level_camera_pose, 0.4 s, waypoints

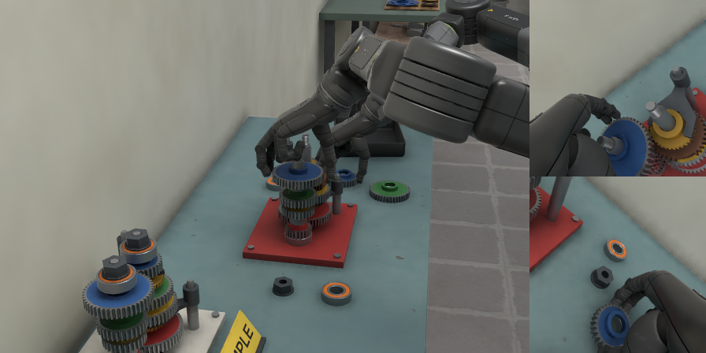R 147 601 1307, 0 100 0, -97 0 22, 45, tips 15 15 125, 24 75 125, 6 75 125, -10 42 56, -22 42 51. L 46 469 1050, 0 100 0, 97 0 -23, 90, tips 15 6 124, 24 -99 125, 7 -100 126, -10 -40 66, -22 -39 60. Base. Camera 1435, -1 42 91, 100 2 0
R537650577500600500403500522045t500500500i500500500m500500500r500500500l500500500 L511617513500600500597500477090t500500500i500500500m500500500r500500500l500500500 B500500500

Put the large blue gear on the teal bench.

R537650577500600500403500522032t501500500i500499500m500499500r499500501l501500500 L511618512500600500597500477079t500493500i500505500m500504500r500500499
